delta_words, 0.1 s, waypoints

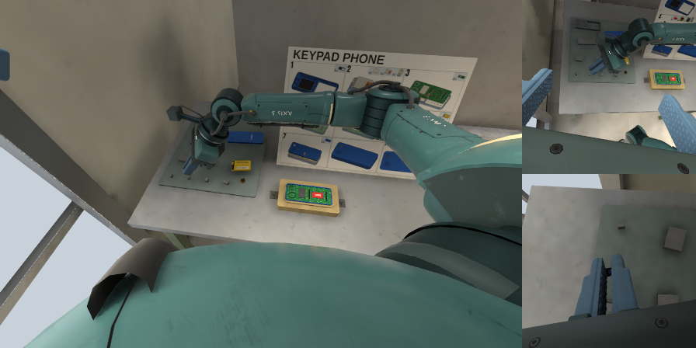R -187 432 356, -58 81 -11, -18 0 98, 7. L -240 68 167, 27 68 68, 94 -3 -35, 110. Base. Head -25 52. Camera 486, 0 79 62, 100 0 0

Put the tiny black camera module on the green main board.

R right 60 up 20 near 10 ccw 1 close 2 L right 1 up 1 B500500500 E501500
